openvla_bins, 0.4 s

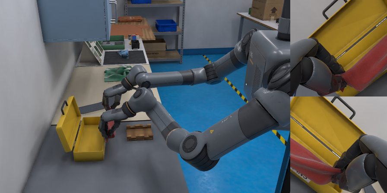R -169 64 1325, -24 90 36, -95 -14 -26, 0, tips 15 40 123, 24 54 126, 6 45 123, -13 48 121. L -152 148 1158, -24 88 42, 97 23 8, 0, tips 16 -38 124, 24 -53 126, 6 -50 125, -13 -48 121. Base. Camera 1495, -1 -90 -43

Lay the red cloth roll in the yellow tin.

111 128 126 127 125 132 0 128 128 128 128 128 128 128 128 128 128 128 128 111 128 127 127 127 135 0 128 128 128 128 128 128 128 128 128 128 128 128 128 128 128
